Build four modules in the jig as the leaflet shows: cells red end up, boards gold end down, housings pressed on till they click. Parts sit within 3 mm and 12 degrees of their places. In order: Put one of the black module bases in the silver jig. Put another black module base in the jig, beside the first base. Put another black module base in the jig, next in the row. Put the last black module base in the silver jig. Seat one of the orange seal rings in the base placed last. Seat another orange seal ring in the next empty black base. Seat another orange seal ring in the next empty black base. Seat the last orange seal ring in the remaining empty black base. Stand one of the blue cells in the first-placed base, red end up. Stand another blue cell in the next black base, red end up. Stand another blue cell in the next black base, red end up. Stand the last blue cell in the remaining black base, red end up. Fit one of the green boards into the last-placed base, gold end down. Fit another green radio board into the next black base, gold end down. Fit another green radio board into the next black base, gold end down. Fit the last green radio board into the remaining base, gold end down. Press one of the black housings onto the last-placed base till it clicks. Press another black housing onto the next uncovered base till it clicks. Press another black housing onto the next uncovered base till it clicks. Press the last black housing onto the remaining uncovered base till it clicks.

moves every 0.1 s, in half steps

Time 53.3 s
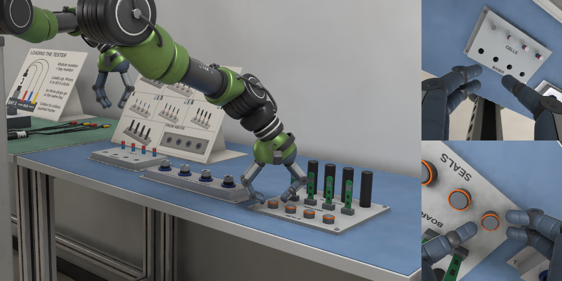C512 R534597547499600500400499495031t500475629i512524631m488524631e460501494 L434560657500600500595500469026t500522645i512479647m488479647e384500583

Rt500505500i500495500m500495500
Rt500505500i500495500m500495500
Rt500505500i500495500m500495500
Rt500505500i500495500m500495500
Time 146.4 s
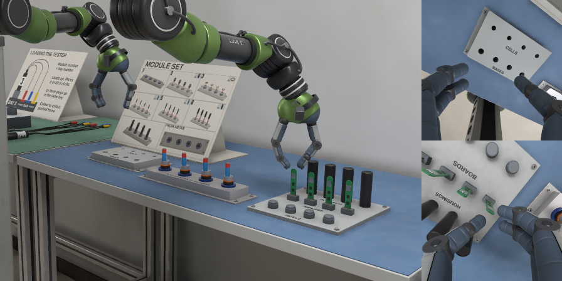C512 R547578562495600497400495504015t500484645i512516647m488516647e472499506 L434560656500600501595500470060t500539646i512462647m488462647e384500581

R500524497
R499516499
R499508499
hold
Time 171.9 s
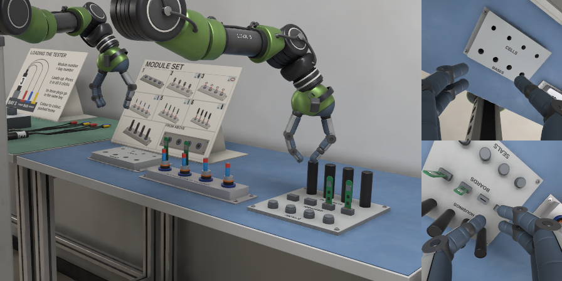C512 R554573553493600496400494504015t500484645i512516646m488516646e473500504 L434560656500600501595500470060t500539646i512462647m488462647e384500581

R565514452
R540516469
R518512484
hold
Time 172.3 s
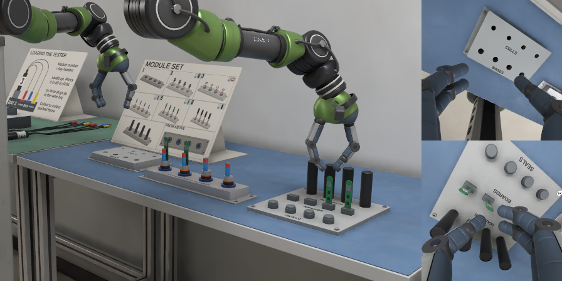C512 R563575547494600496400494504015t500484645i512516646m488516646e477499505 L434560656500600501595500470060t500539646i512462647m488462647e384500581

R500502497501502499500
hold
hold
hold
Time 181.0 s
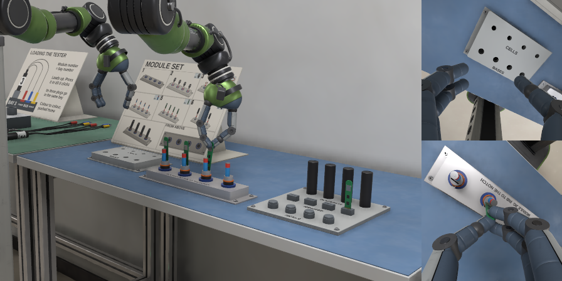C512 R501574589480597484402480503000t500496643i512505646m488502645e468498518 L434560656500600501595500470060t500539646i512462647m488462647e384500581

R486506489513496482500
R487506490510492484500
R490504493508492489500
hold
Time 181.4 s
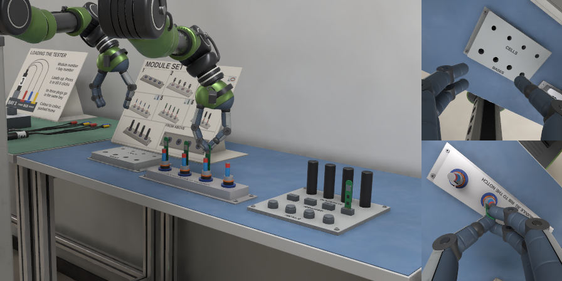C512 R500575588490599489401489499000t500496643i512505646m488502645e465499512 L434560656500600501595500470060t500539646i512462647m488462647e384500581

hold
hold
Rt500506497i500494497m500495497
R500500497t500502499i500498499m500498499
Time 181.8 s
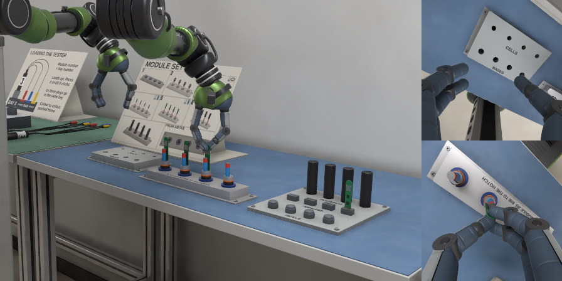C512 R499575588491599490400490498000t500496643i512505646m488502645e464499511 L434560657500600501595500470060t500539646i512462647m488462647e384500581

Rt500499500i500501500m500501500
Rt500498500i500502500m500502500
Rt500497500i500503500m500503500
Rt500496500i500504500m500504500
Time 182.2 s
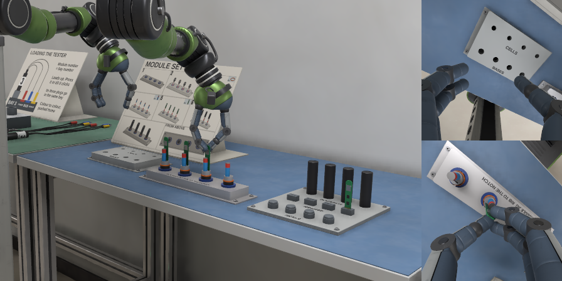C512 R499575588491599490400490498000t500494644i512507646m488504645e464499511 L434560656500600501595500470060t500539646i512462647m488462647e384500581

Rt500493501i500508500m500509501
Rt500493501m500509501
Rt500494502
Rt500496501
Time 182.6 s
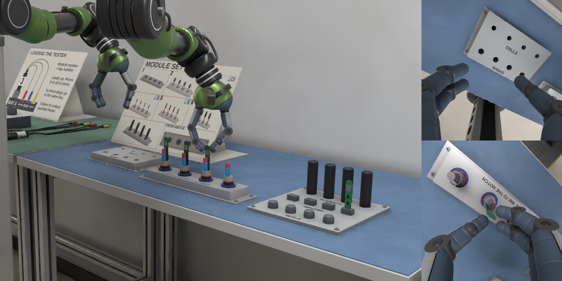C512 R499575588490599490400490498010t500486645i512514646m488513646e464499511 L434560657500600501595500470060t500539646i512462647m488462647e384500581

hold
R499494499m500501500
R500486497
R500476497
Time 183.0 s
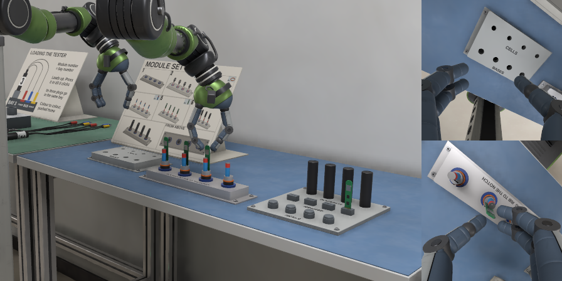C512 R499574588491599490400490498013t500484645i512515646m488515646e464499511 L434560657500600501595500470060t500539646i512462647m488462647e384500581

R501466496t500499500m500501500
R516464487
R534466475
R565480455500502500500
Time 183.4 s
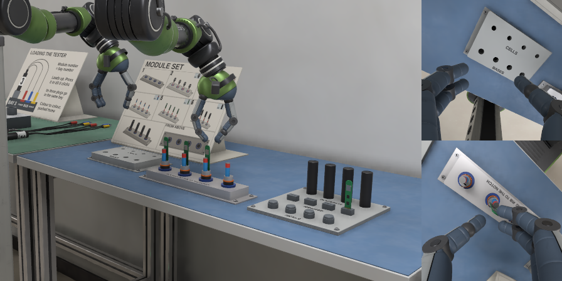C512 R503568585490599491400490498015t500483645i512515646m488515647e464500509 L434560657500600501595500470060t500539646i512462647m488462647e384500581

R589492439501502499500
R606504425
R613508421503502497500
R616508418503502497500
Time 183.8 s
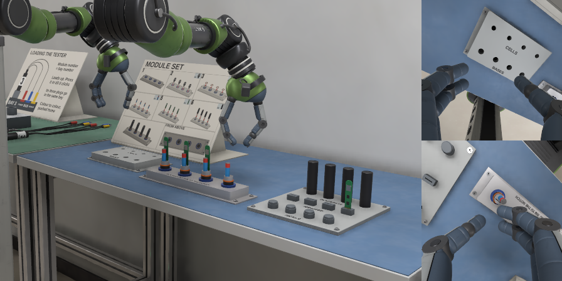C512 R520569574491599492400490500015t500483645i512515646m488515647e465500505 L434560656500600501595500470060t500539646i512462647m488462647e384500581

R616510418504504496500
R616510418
R616510418503504494500
R619508418503504494500
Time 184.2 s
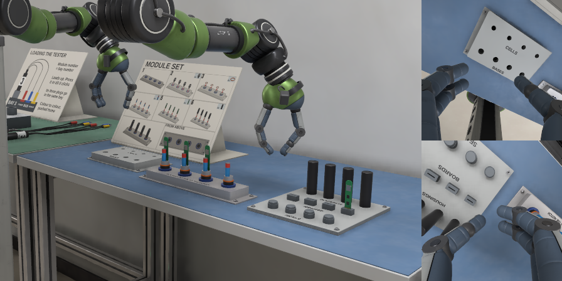C512 R540571561492599494400492502015t500483645i512515646m488515647e467500502 L434560656500600501595500470060t500539646i512462647m488462647e384500581

R619508418503504494500
R619510418
R617510419503502494500
R608510424
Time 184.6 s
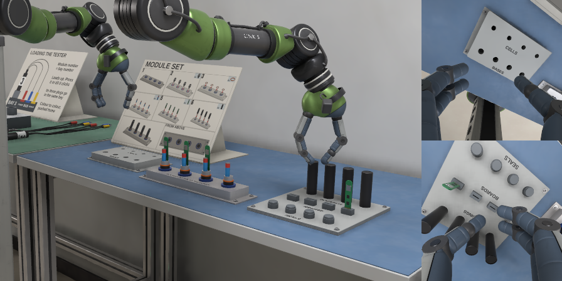C512 R559572548493600496400493503015t500483645i512515646m488515647e473500504 L434560656500600501595500470060t500539646i512462647m488462647e384500581

R596512432501502496500
R571514449
R545518466501502499500
R521514484
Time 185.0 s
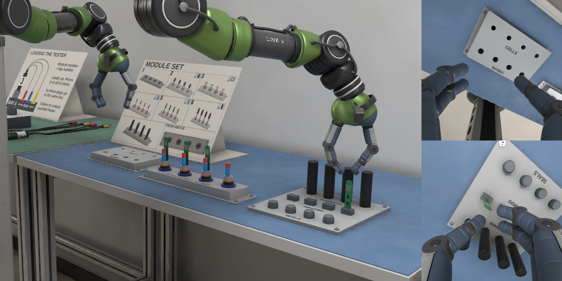C512 R571575539494600497400494504015t500483645i512515646m488515647e481498505 L434560656500600501595500470060t500539646i512462647m488462647e384500581

hold
R501500499500500497500
R499498499
hold
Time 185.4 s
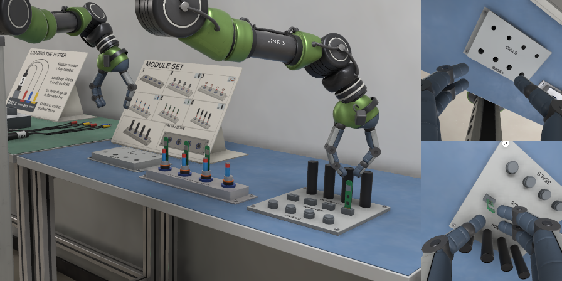C512 R572576539495600497400495504015t500483645i512515646m488515647e482498505 L434560656500600501595500470060t500539646i512462647m488462647e384500581

hold
hold
hold
R497498500
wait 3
R499510499500498500500
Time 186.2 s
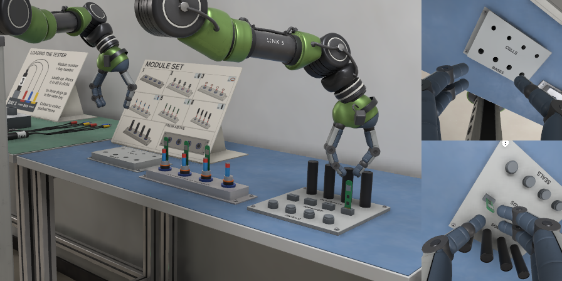C512 R572576539495600497400495504015t500483645i512515646m488515647e482498505 L434560656500600501595500470060t500539646i512462647m488462647e384500581

R497520500
R497530500
R499530499
R499524499
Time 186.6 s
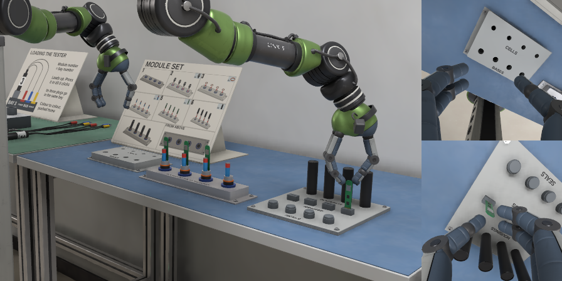C512 R571581539495600497400495503015t500483645i512515646m488515647e483498505 L434560656500600501595500470060t500539646i512462647m488462647e384500581

R499514499
R499506499
R499502499
hold
Rt500504500i500497500m500496500
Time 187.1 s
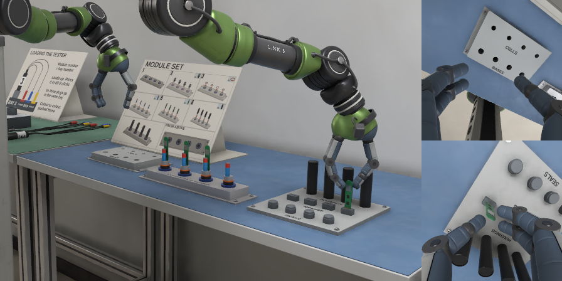C512 R571582539495600497400495503015t500483645i512515646m488515647e483497506 L434560656500600501595500470060t500539646i512462647m488462647e384500581

Rt500505500i500496500m500495500
hold
Rt500505500i500496500m500495500
Rt500505500i500496500m500495500
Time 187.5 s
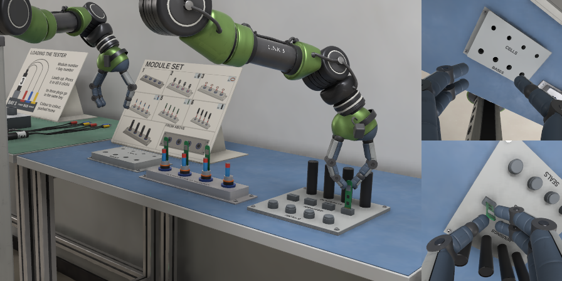C512 R572582539495600497400495503005t500488645i512511646m488511647e483497506 L434560656500600501595500470060t500539646i512462647m488462647e384500581

Rt500505500i500496500m500495500
Rt500505500i500496500m500495500
Ri500496500
Rt500501500i500498500m500499500
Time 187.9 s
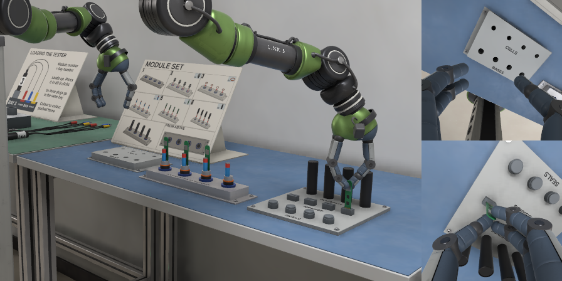C512 R571582539495600497400495503000t500493646i512508647m488505647e483497506 L434560656500600501595500470060t500539646i512462647m488462647e384500581

Rt500504498i500497499m500497499
Rt500508495i500494497m500494497
Rt500511494i500492496m500492496
hold
Rt500509496i500491496m500493497
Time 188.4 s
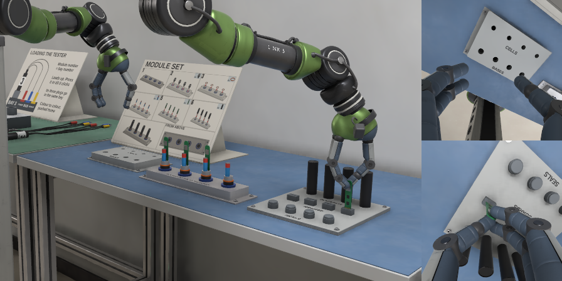C512 R571582539495600497400495503000t500496644i512507646m488503646e483497506 L434560656500600501595500470060t500539646i512462647m488462647e384500581

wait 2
R499492499
R499482499
R499468499
R496460501
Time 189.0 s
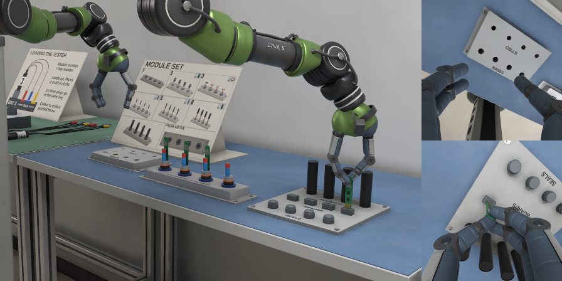C512 R571579539495600497400495503000t500497644i512506646m488503646e482498505 L434560656500600501595500470060t500539646i512462647m488462647e384500581

R484456510499500501500t500508497
R467458524497500503500
R445466544496500507500
R424476559493500510500t500508496i500491496m500493497
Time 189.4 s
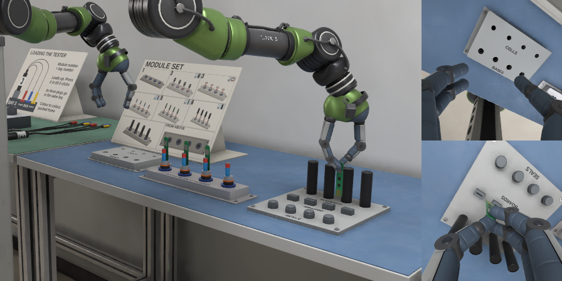C512 R566573544493600495400493503000t500497644i512506646m488503646e479498505 L434560656500600501595500470060t500539646i512462647m488462647e384500581

R411484572490500516500
R402490578489500517500
R401492579489500520500
R400494581489502523500
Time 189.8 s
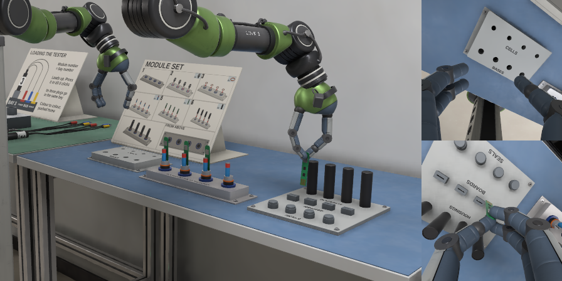C512 R550571557484598489401484504000t500497644i512506646m488503646e477499508 L434560656500600501595500470060t500539646i512462647m488462647e384500581

R400492581487502524500
R401492582487502524500
R401492579487500521500
R404492579489500520500
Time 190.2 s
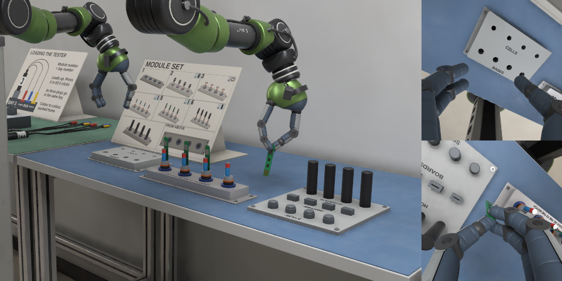C512 R533570570472594481404473506000t500497644i512506646m488503646e478497515 L434560656500600501595500470060t500539646i512462647m488462647e384500581

R409496571490502518500
R422500561492502517500
R446504542494502514500
R467508524496500510500
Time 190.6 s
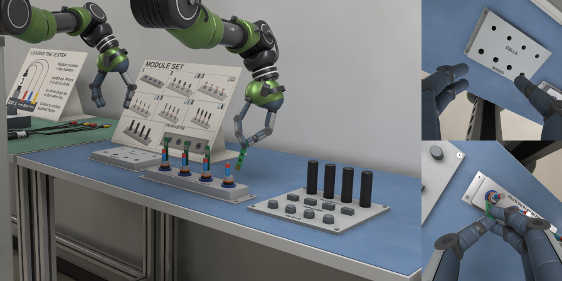C512 R521570580464590477407465509000t500497644i512506646m488503646e479494523 L434560657500600501595500470060t500539646i512462647m488462647e384500581

R486508511
R493506504
hold
hold
hold
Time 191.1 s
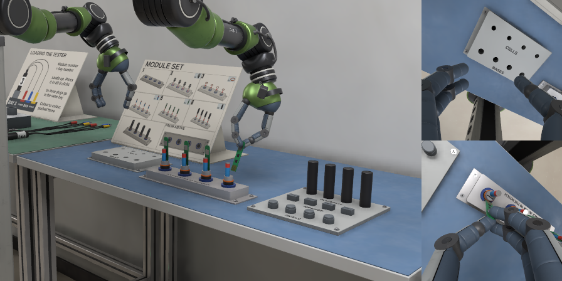C512 R520571581462590476407463509000t500497644i512506646m488503646e479494525 L434560656500600501595500470060t500539646i512462647m488462647e384500581

R497500497500502500500
R497502494500506500500
R494502489500512500500
R494504486500516500500
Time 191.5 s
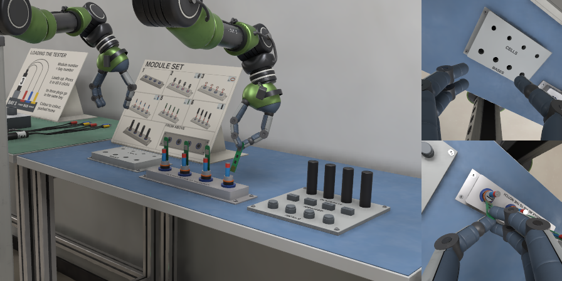C512 R519572580461589478408463513000t500497644i512506646m488503646e479494525 L434560657500600501595500470060t500539646i512462647m488462647e384500581

R492504486499518499500
R493506487
R493506490
R494506494
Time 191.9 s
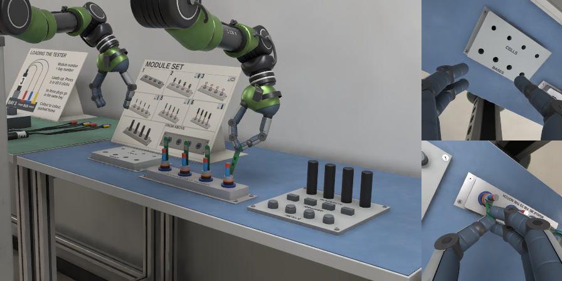C512 R518573579460590480409464519000t500497644i512506646m488503646e479494523 L434560656500600501595500470060t500539646i512462647m488462647e384500581

R497506497
hold
R501502499
R500500497503500497500t500507497i500490496
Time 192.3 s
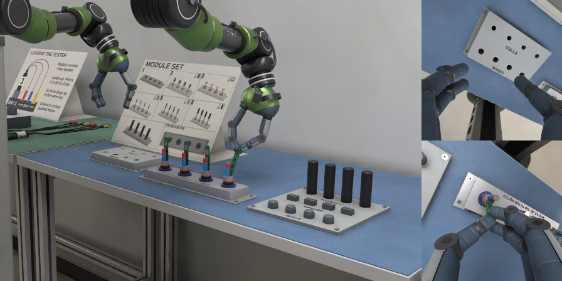C512 R518574579460590480409464519000t500497644i512506646m488503646e479494523 L434560657500600501595500470060t500539646i512462647m488462647e384500581

R497500494506500494500
R492498492507500487500
R486498492510498482500
R483498492510498479500
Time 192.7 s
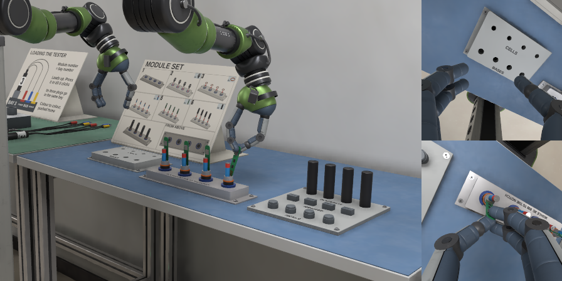C512 R517574578467593484406470517000t500496645i512505646m488503646e475496519 L434560656500600501595500470060t500539646i512462647m488462647e384500581

R482498490511498477500
R483500489511498477500
R483502489511498477500
R484504490511498477500
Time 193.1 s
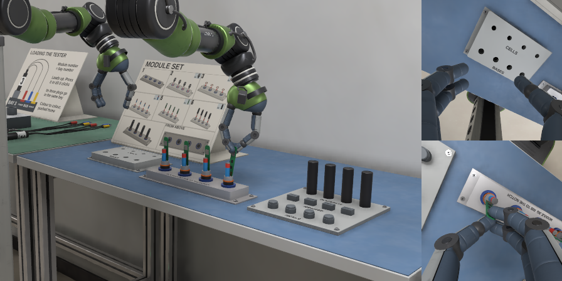C512 R515573577480597489403481514000t500496645i512505646m488503646e469499512 L434560656500600501595500470060t500539646i512462647m488462647e384500581

R483506492511496480500
R484506493511488483500
R486506494510480484500
R492506494507482490500
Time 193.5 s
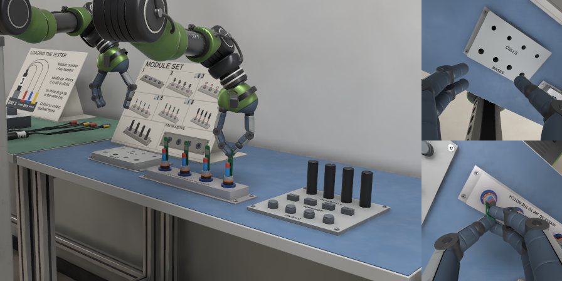C512 R513575576490599494401491507000t500496645i512505646m488503646e465500505 L434560656500600501595500470060t500539646i512462647m488462647e384500581

hold
hold
R499500499500498500500
hold
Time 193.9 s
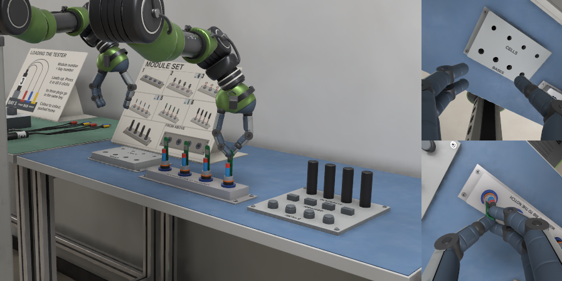C512 R512575576492600495400492503000t500496645i512505646m488503646e464501503 L434560656500600501595500470060t500539646i512462647m488462647e384500581

hold
Rt500504498i500495497m500496498
Rt500501500i500499500m500499500
Rt500498500i500502500m500502500
Rt500497500i500503500m500503500
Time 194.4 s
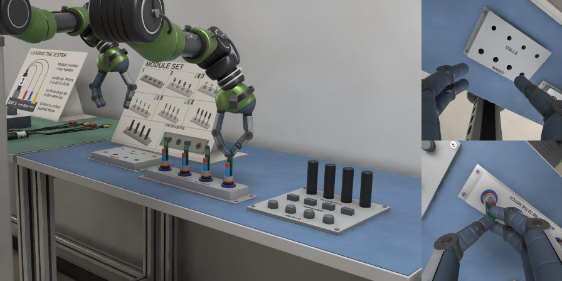C512 R512575576492599495400492503000t500495645i512506646m488504646e464501503 L434560656500600501595500470060t500539646i512462647m488462647e384500581

Rt500496500i500504500m500504500
Rt500491500i500509500m500508500
Rt500489500i500510500m500509500
Rt500492500i500507500
